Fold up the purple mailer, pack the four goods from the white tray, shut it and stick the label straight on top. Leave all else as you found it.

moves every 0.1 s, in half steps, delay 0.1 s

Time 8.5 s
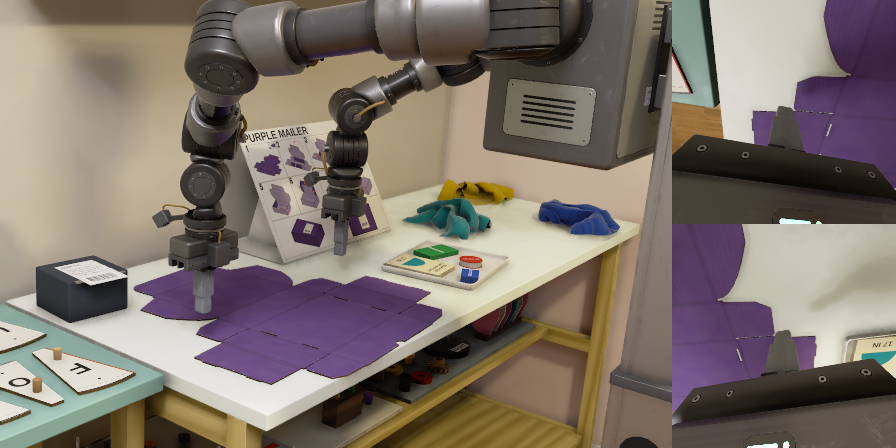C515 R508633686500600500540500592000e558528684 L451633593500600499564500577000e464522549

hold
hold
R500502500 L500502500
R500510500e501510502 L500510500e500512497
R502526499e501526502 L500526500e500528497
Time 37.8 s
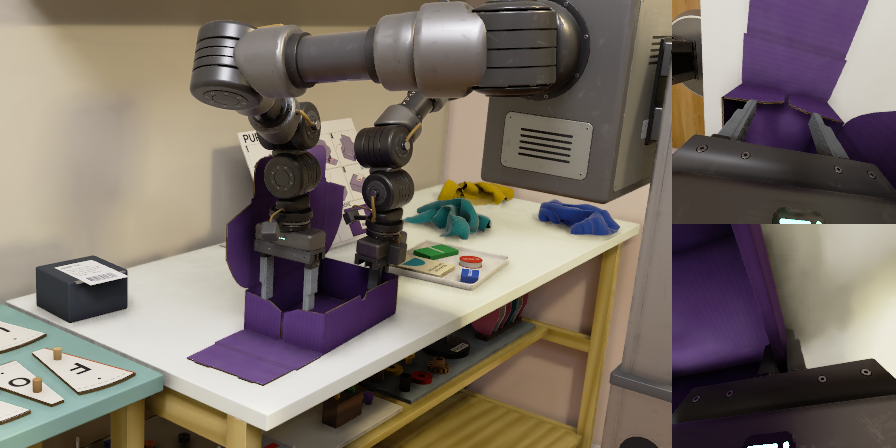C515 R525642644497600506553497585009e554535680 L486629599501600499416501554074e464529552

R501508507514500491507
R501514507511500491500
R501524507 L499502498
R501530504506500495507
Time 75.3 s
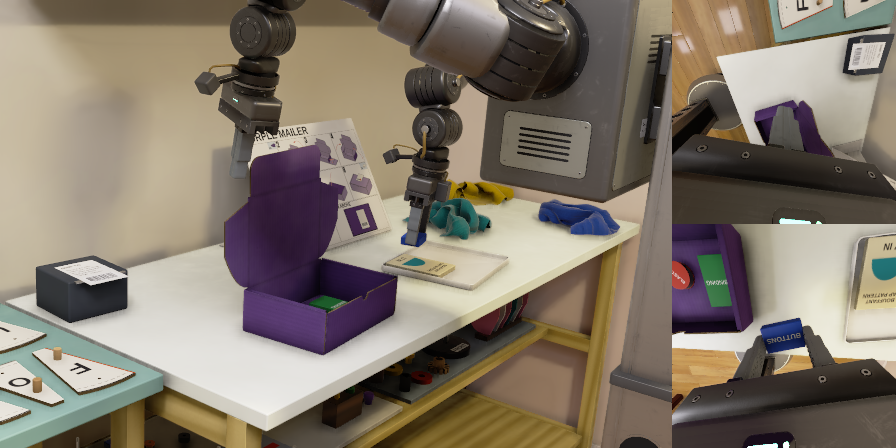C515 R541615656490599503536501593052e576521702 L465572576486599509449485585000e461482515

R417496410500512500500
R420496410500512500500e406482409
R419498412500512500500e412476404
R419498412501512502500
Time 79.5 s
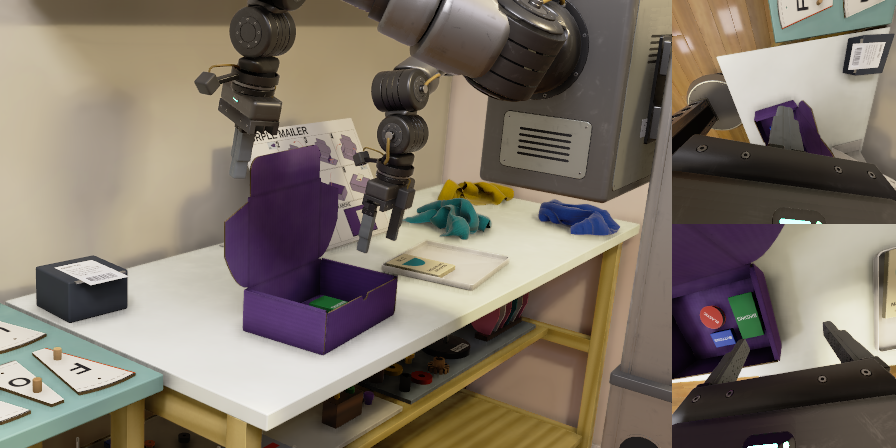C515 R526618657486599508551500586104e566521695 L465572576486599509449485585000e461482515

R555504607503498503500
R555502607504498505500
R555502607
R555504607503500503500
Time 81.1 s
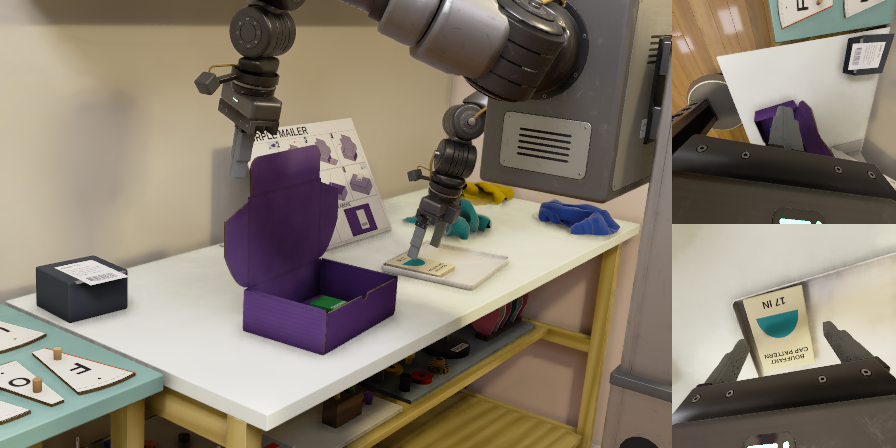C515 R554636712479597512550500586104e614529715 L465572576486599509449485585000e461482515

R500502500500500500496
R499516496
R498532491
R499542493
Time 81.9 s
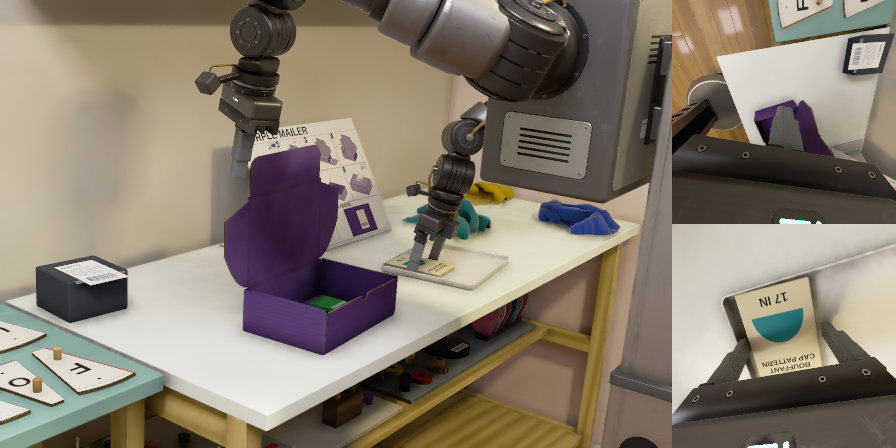C515 R553645711479597512550500586100e612534713 L465572576486599509449485585000e461482515

R500498500500500500465
hold
R500500500
hold
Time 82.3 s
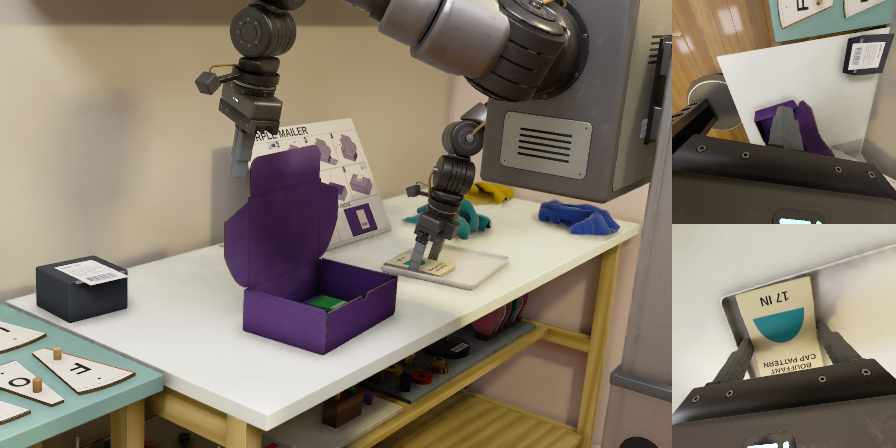C515 R553645711479597512550500586075e612534713 L465572576486599509449485585000e461482515

hold
hold
hold
hold
hold
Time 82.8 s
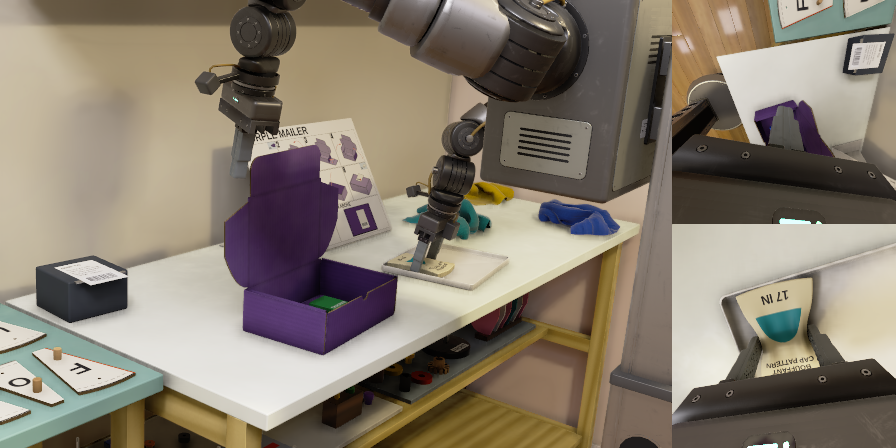C515 R553645711479597512550500586065e612534713 L465572576486599509449485585000e461482515

hold
R500454500500500500490
R499408498
R496378498e528424515
R494384487e516430510
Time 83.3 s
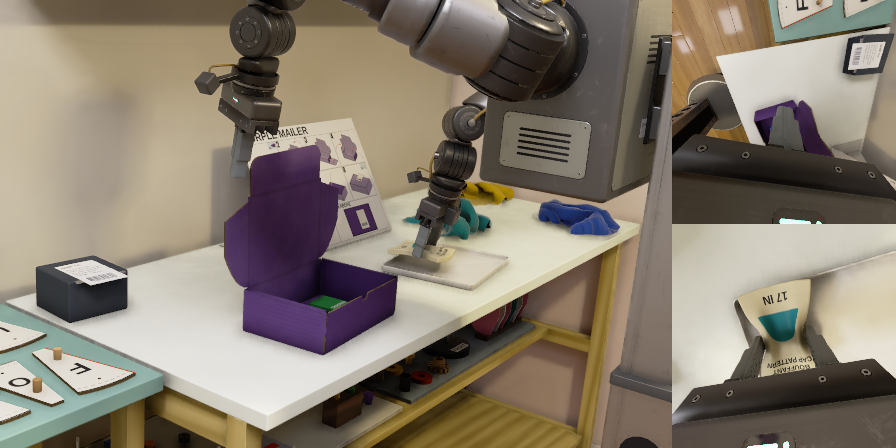C515 R553634711479597512550500586055e614530715 L465572577486599509449485585000e461482515

R478404464500500500497e488440505
R460428437
R445462415
R438484403
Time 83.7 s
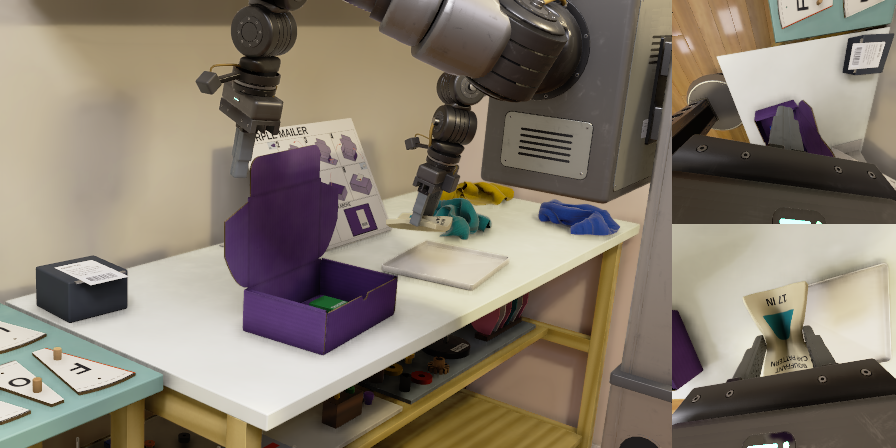C515 R547616701479597512550500586053e609518715 L466572576485599509449485585000e461482515

R436496397
R437498399500502500500
R437496399500502500503e387502458
R437496402e388500450
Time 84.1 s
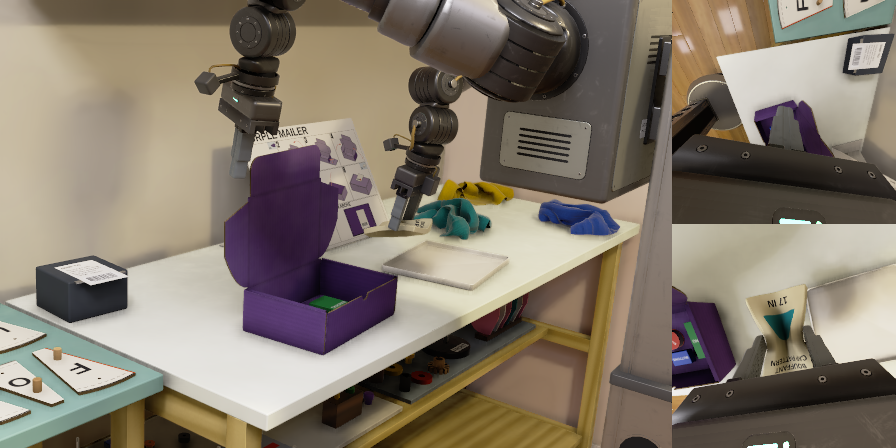C515 R536616683479597512551500586053e593519711 L465572576486599509449485585000e461482515

R437498402e392500445
R437498399e396506438
R437498399500500500497e399504428
R437496399
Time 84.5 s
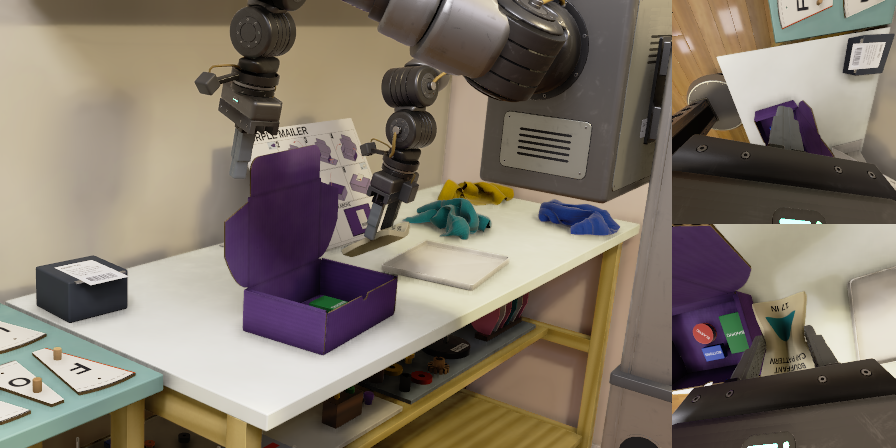C515 R522615661479597513551500586053e567520696 L465572576486599509449485585000e461482515

R438498401
R438498401
R439500402500502500500
R442506405
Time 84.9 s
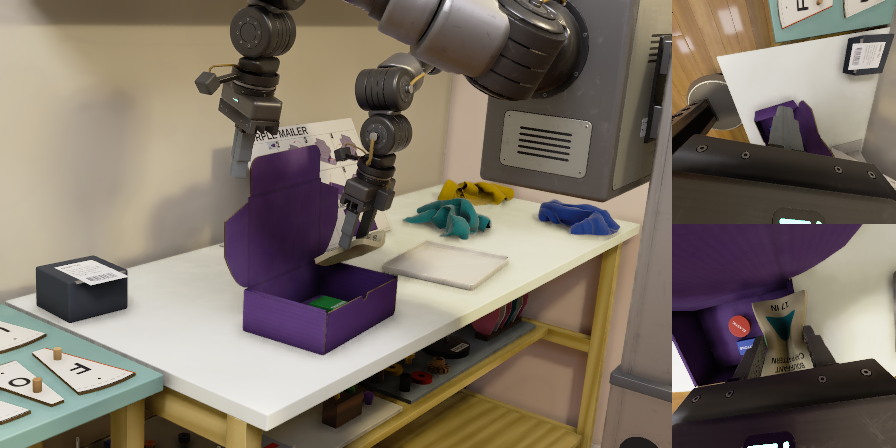C515 R510615641480597513552500586053e551521679 L465572576486599509449485585000e461482515

R454540426
R472576453
R489604481e492574465
R497608497e502572477
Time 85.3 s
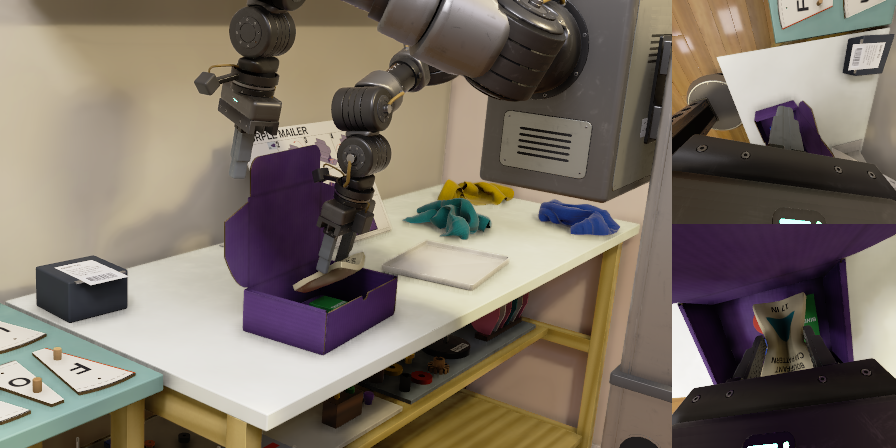C515 R503625630480597513552499585053e544528669 L465572576486599509449485585000e461482515

R500588503e507558486
R501556502e508538494
R501524502
hold
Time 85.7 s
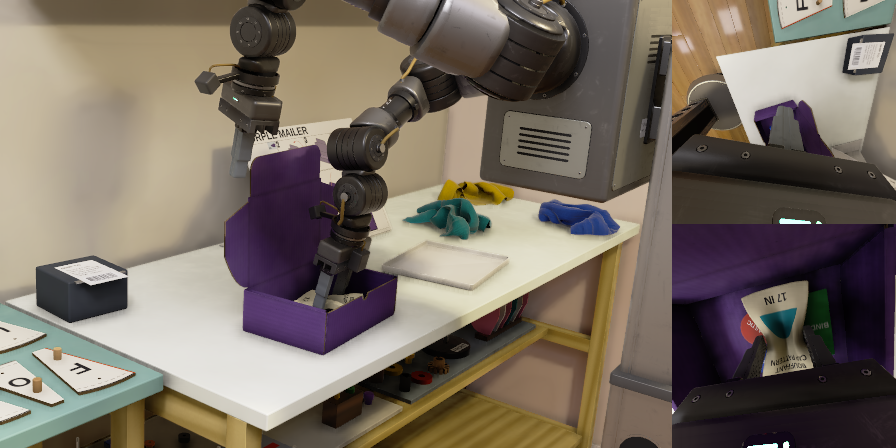C515 R503640630480597513552500585053e545540665 L465572576486599509449485585000e461482515

hold
hold
R500502500500500500540
R500500500500500500540
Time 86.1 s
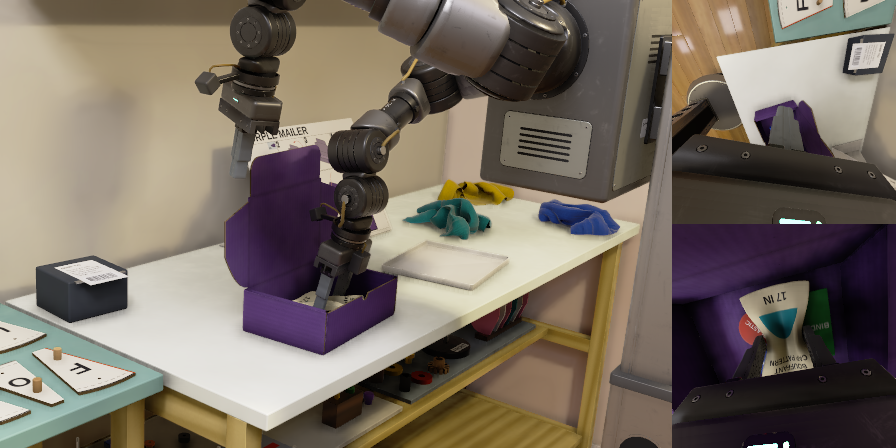C515 R503640630479597513552500585053e545540665 L465572576486599509449485585000e461482515

R500500500500500500540
R500500500500500500531
hold
hold
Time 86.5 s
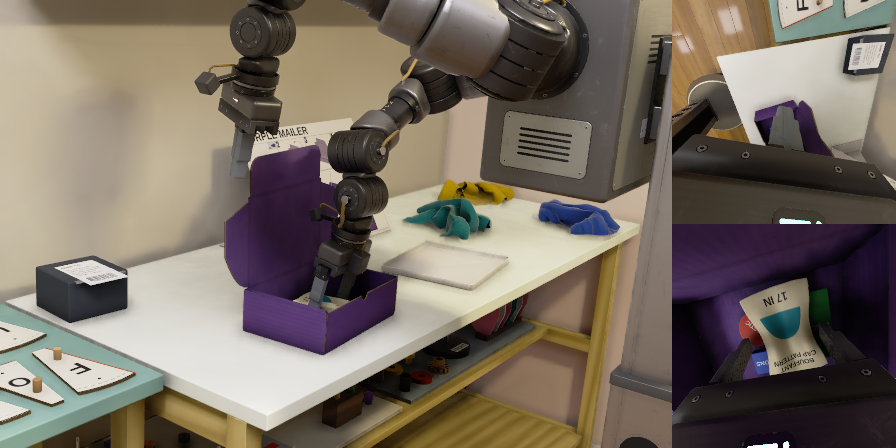C515 R503641630479597513552500585093e545540665 L465572576486599509449485585000e461482515

R500492500 L501498507
R500456500 L498488541
R503416503500500500460 L495478582
R516400510498500501460 L494470609
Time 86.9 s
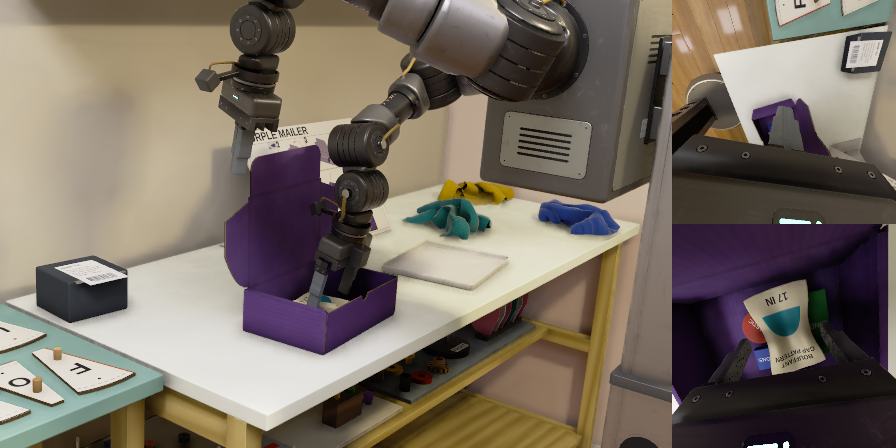C515 R503633630479597513552500585097e545535667 L465570583486599509449485584000e462481522

R535412520499500498460 L496470615498498501500
R562448537499500498460 L502476612
R584482548e541480565 L513482609e535488601
R597506554 L530496605e537496601
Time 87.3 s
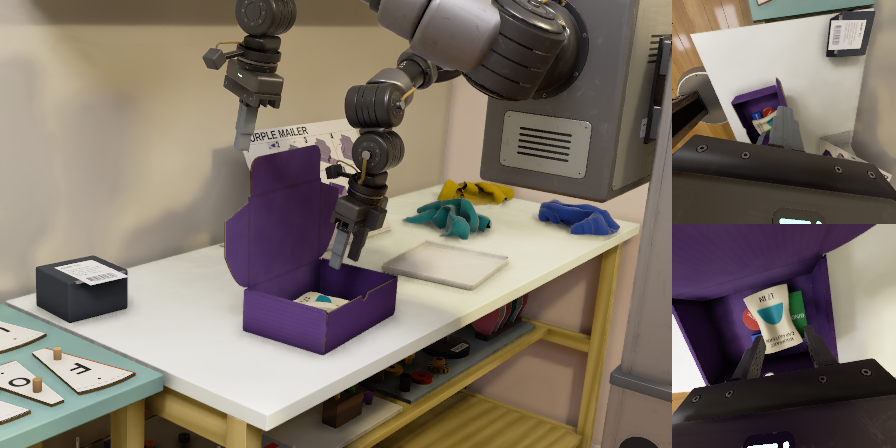C515 R511621635479597512552500585047e547527674 L464565603485599508448485584000e465479537

R595516551 L546506602e541504599
R566550536 L556516599e542514598
R534580519 L554518590
R511566507 L536514559
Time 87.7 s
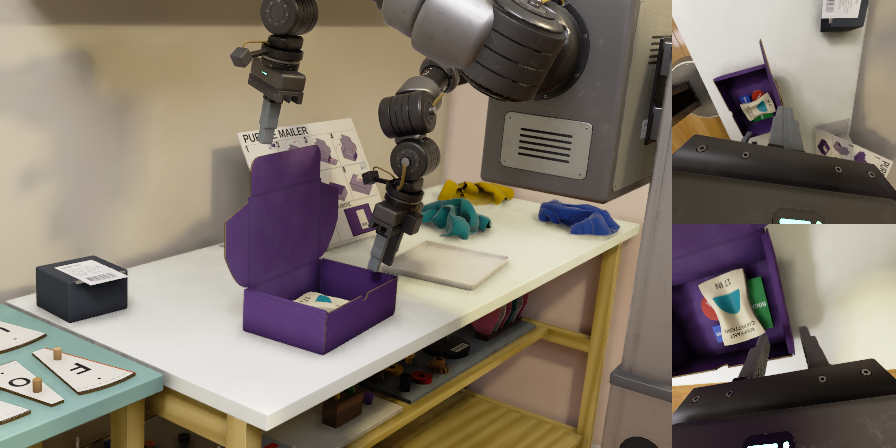C515 R527630644479597512552501585043e558532686 L475567625485599508448485584000e475480562

hold
R497502497 L500500500
R499498496501500502460
R500500497500500500460
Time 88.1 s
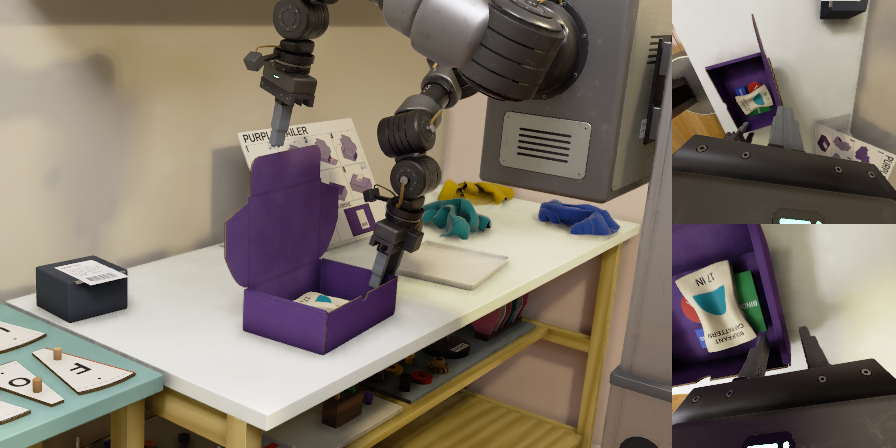C515 R527633644479597512552500585043e559535686 L476568628485599508448485584000e477481565

R501500502500500500460
R500500503500500500465
hold
hold
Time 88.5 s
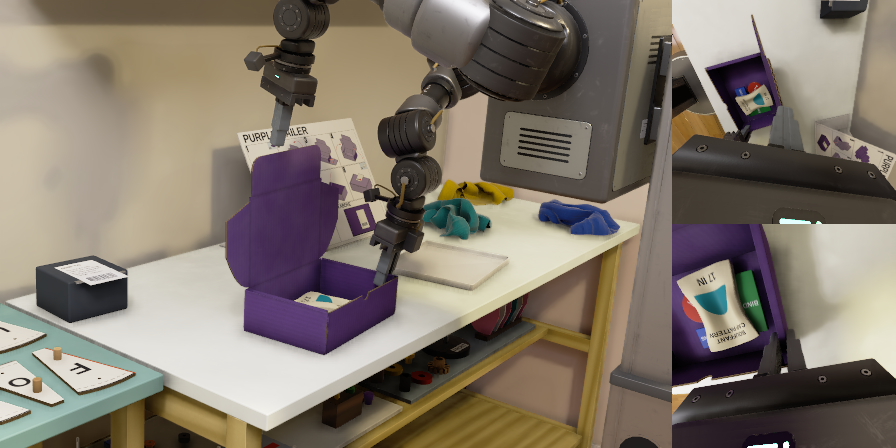C515 R527633644479597512552500585009e559535686 L476568629485599508448485584000e477481565

hold
hold
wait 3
R499500498 L500500497
hold
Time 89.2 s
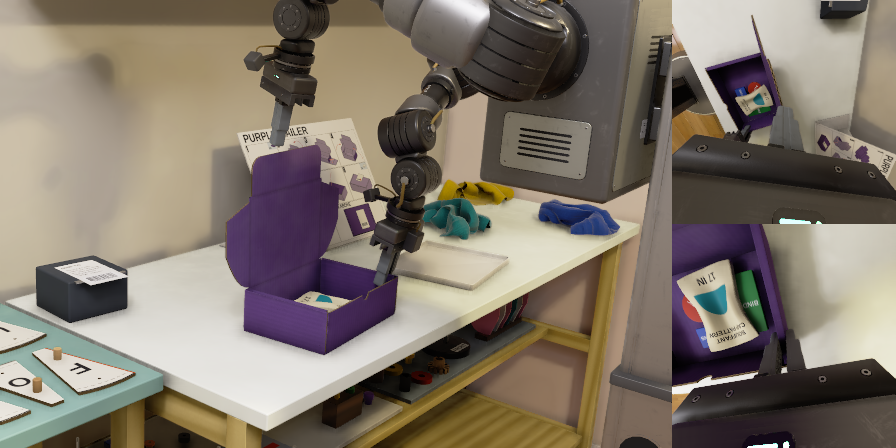C515 R527633644479597512552500585008e559535686 L476568628485599509448485584000e477481565

hold
hold
L504514499
L507528496
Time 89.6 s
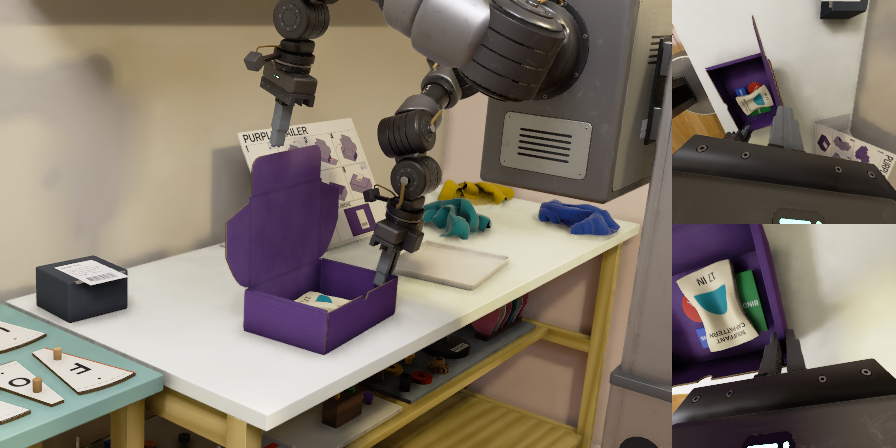C515 R527633644479597513552500585008e559535686 L476568628485598509448485584000e477481565

L507528496
L508516494
L523506486
L541508474
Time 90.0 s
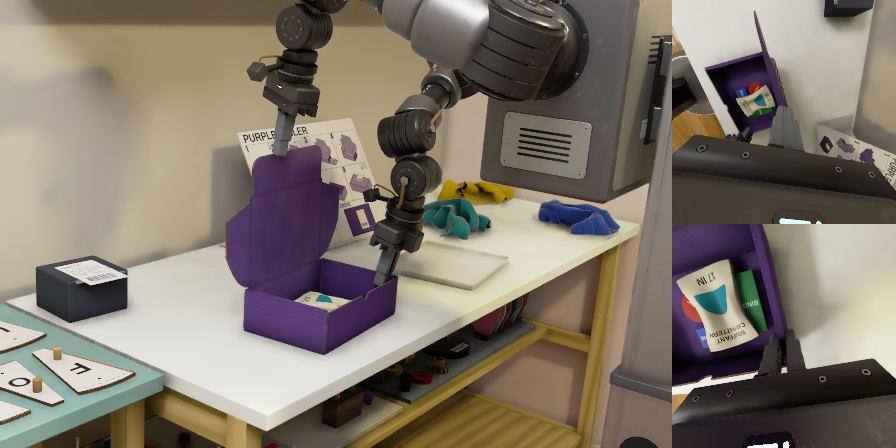C515 R527633644479597513552500585008e559535686 L478572627485598509448485584000e476484565

L551516468501500502500
L551522468504500505500
L545528473506500511500
L538536477509500514500e510502515
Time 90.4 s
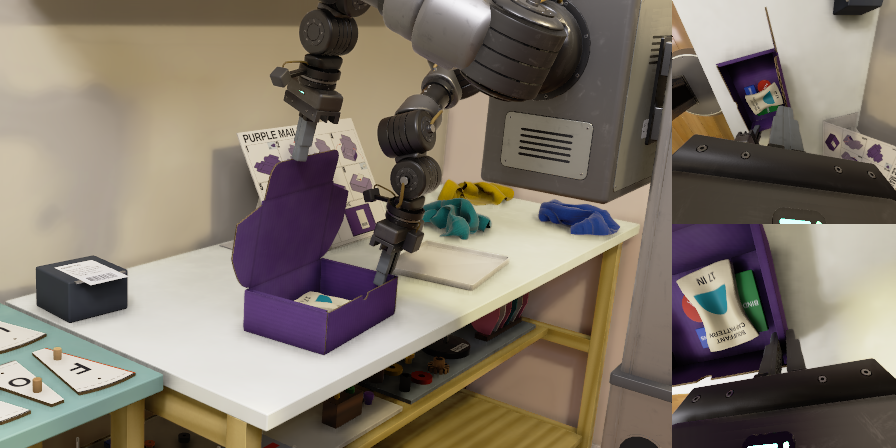C515 R527633644479597513552500585008e559535686 L488573621482598511449481584000e475483564

L535550479510500515500e520498527
L529562481509500514500e523508538
L521574488507500512500e516534541
L511578494505500509500e509552539
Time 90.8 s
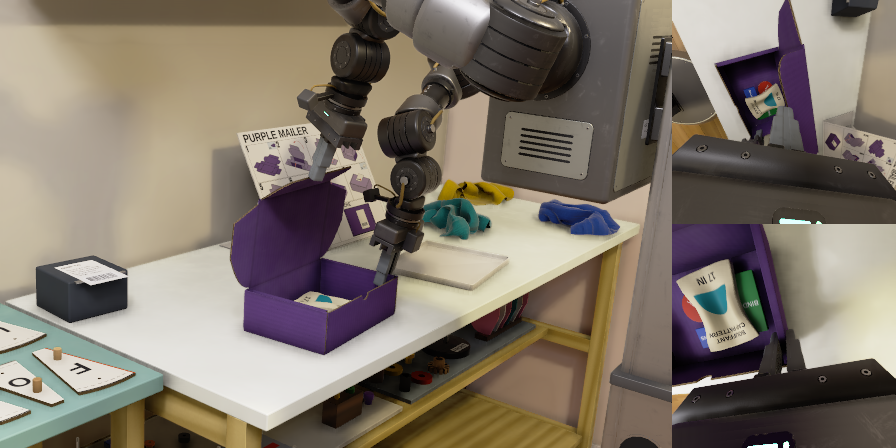C515 R527633644479597513552500585008e559535686 L494581618471594517451470582000e479482568

L496578501e499562527
L484572508501500502500e492562515
L472562516e489552506
L472542516499500498500e492532499
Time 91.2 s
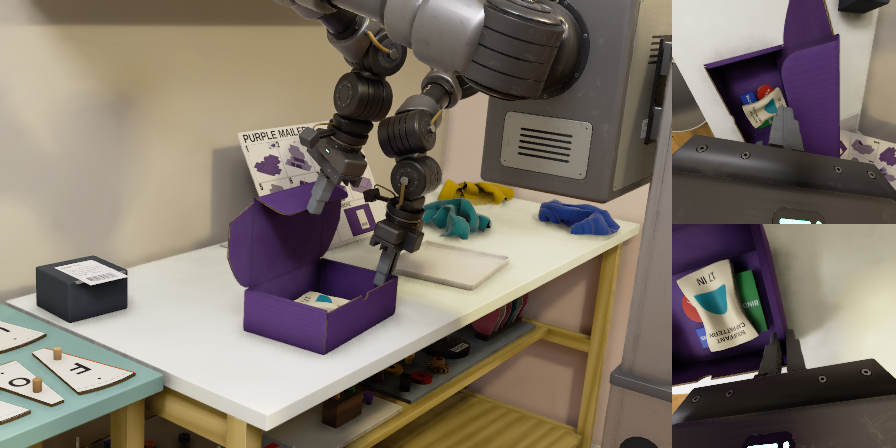C515 R527633644479597513552500585008e559535686 L493596618468593519452467581000e479493574

L494492502494500489500e491494486
L520442486487500482500
L517404480485504476500
R499500498500500500526 L499398480484514474500
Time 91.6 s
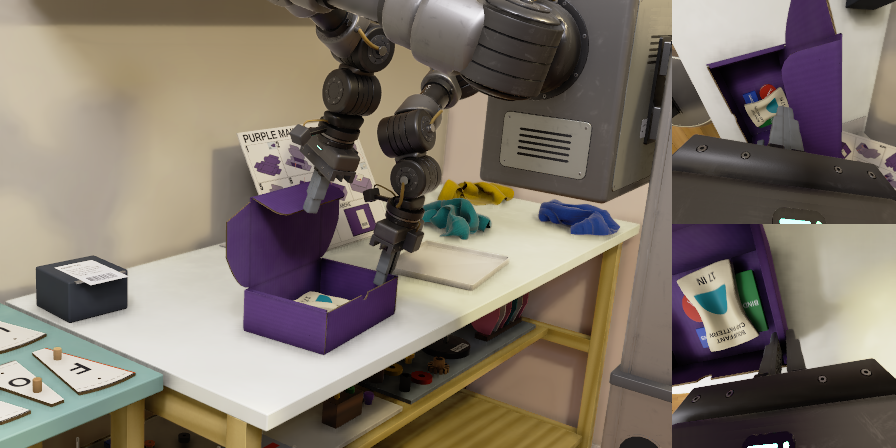C515 R527633644479597512552500585008e559535686 L493592618476596514450475583000e477493572

L468424464486534480500
L445460447491556489500
L434486433494568492500e455484399
R500494500 L433492431495570494500
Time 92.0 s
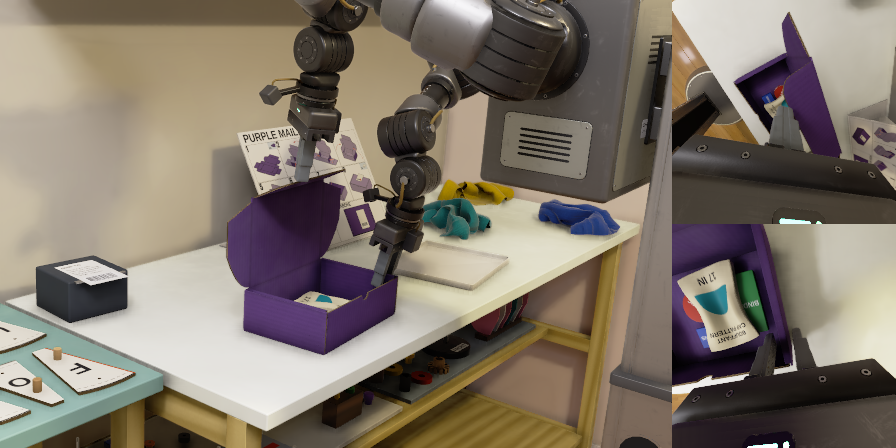C515 R527633644479597512552500585031e559535686 L487579610490599510472487595000e471483557

R501460502 L434494433496570495500
R500424510500500500466 L435492434496570495500
R500412534495500497500 L434494436496572495500
R499422558489500493500 L435502440496568495500
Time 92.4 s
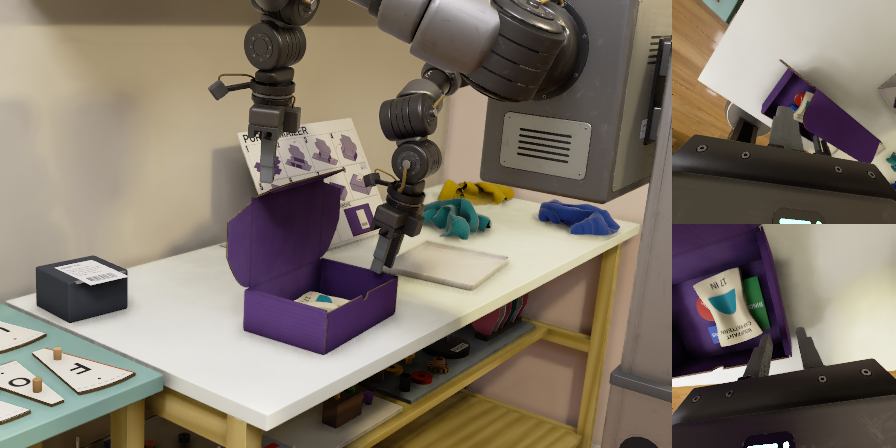C515 R527624645479597512552500586034e559530687 L473578597499599510518490598000e464482538

R496432576485498489500 L440534462495554497500e488516473
R495438582485498489500 L448568491496538498500e489538512
R492440584484500490500 L457598515497522500500e484574534
R488442583484500490500 L468604527e483590532
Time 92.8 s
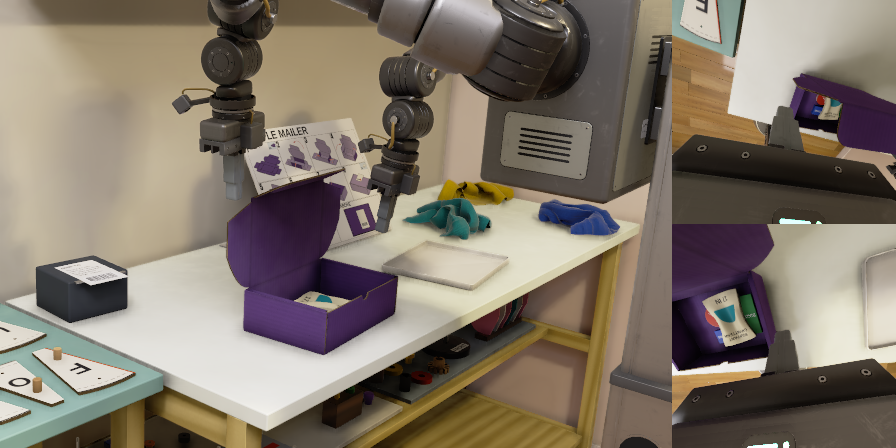C515 R526610660486599503551505586000e570517698 L462586591504600507550492586000e461485531

R464446572487500490500 L483572520
R442456561491498489500 L494530508
R422466547492498491500e452472467
R417474535495500494500
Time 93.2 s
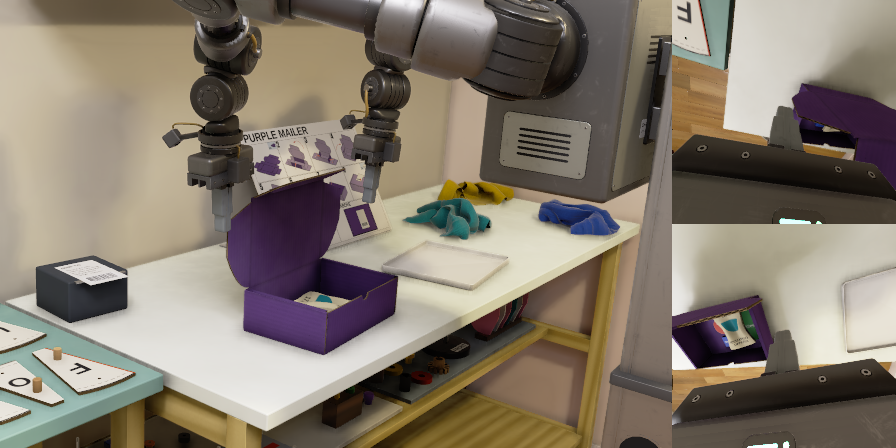C515 R518601674493600494551509585000e575510702 L459598594504600507551492585000e459497536

R440484521497500497500
hold
hold
hold
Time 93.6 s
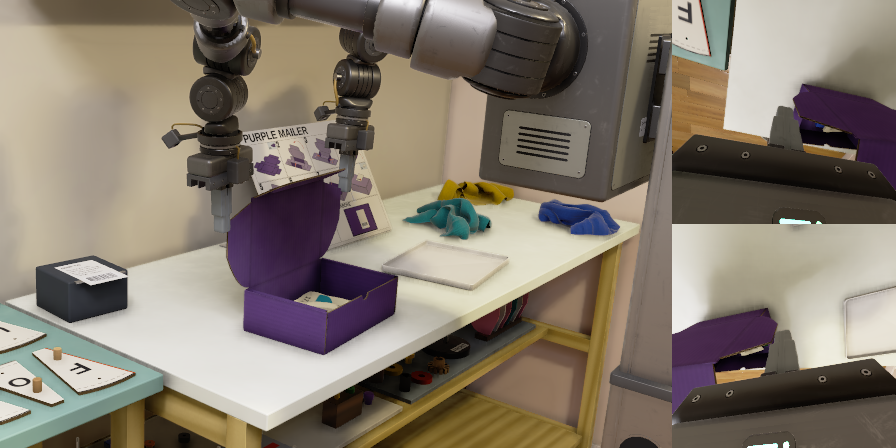C515 R508598677495600492551509585000e567507696 L458598594504600507551492585000e459497536

hold
hold
R492500494 L498500510
R488500489502502499500 L501500520
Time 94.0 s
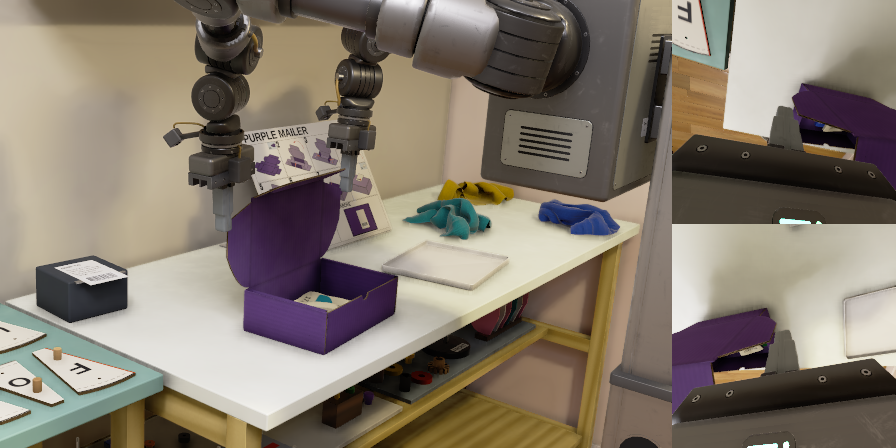C515 R508598677495600492551509585000e567507696 L459598594504600507551492586000e459497536

R490500488 L507500518
R498500488 L509500508
R508500485 L517500499
R516500479 L526500497
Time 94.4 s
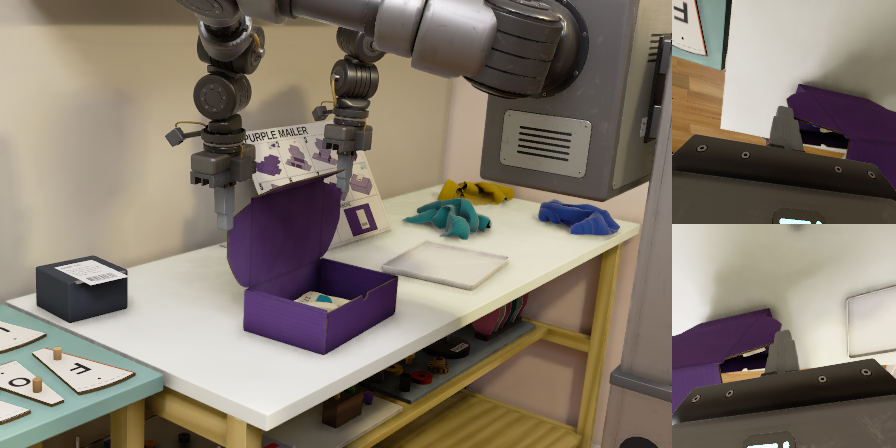C515 R507598675496600493552508585000e565507695 L460598596504600507551492586000e460497538

R522502474 L535500495
R526502468 L540502492
R526502463 L546502496
R523502455 L552502501
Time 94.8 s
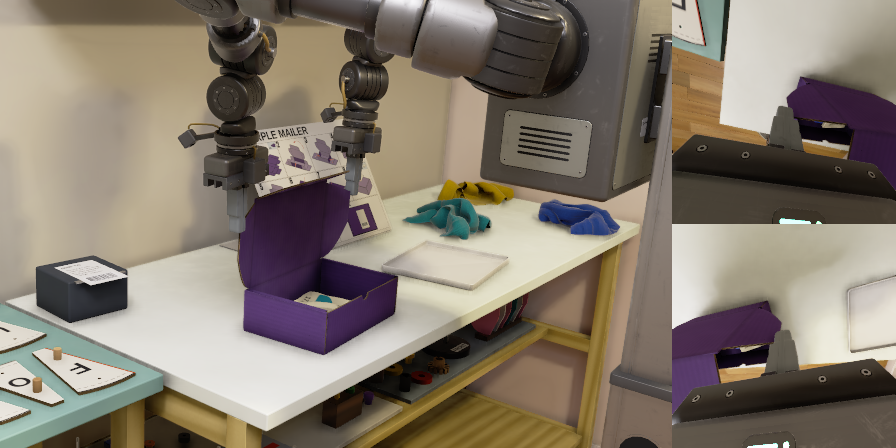C515 R513598670496600494552507585000e568507697 L466598594503600506551493586000e460497537

R521506444 L560504510
R516510435 L567508518
R508514428 L569514526
R501518429 L567520533
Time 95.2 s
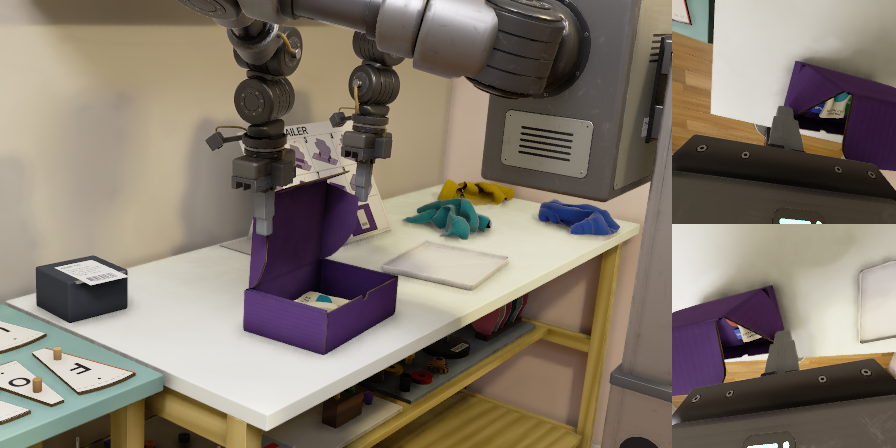C515 R516599660496600494552508585000e567508696 L477599595503600507551492586000e460498539

R503522441 L555524525
R513528456 L546528509
R529542466 L544540490e502526514
R541554468e503536503 L547554479e500536513
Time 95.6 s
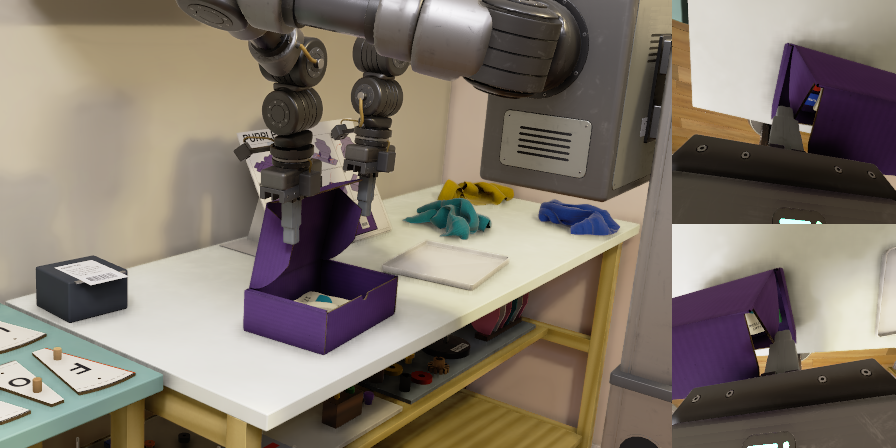C515 R518603650496600493552508585000e563512692 L487604599504600507551492586000e462502547

R542564473 L542564475
R534564482 L533566478
R525566490497500500500 L522564482502500499500
R516564497496500501500 L510562487503500497500
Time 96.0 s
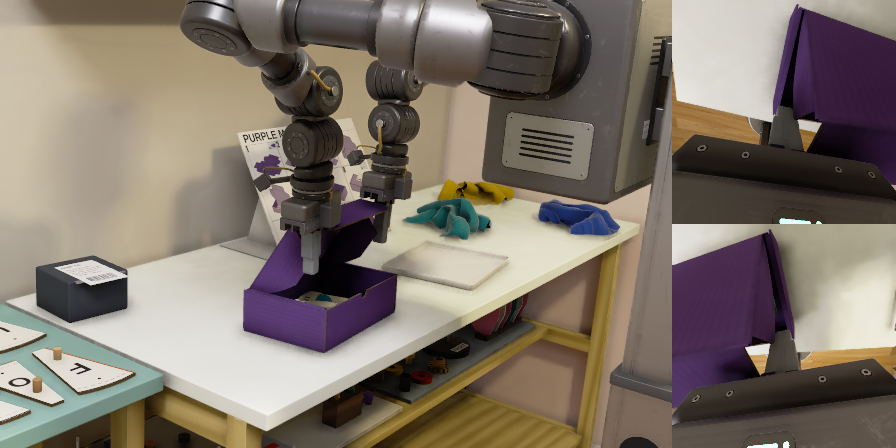C515 R526617644495600493552509585000e563523693 L496617594504600508551492585000e462513549

R511556501493500504500 L507554489506500495500
R513548500494500505500 L507548489508500494500
R511528504495500504500 L505540491
R509510508496506501500 L503532495
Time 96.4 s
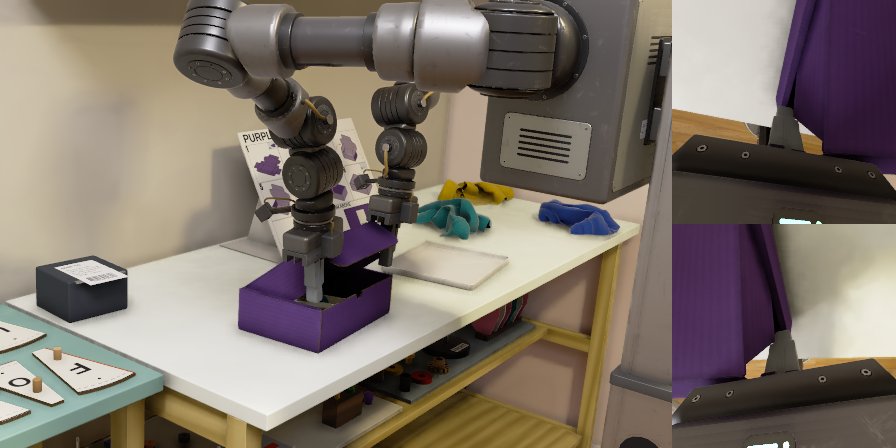C515 R529626644493599489551513585000e568530695 L498626592507599512551487585000e461522545

R509490524497530497500 L500522497
R511484538496556493500
R496484539495572491500
R483492532492576491500e513496510
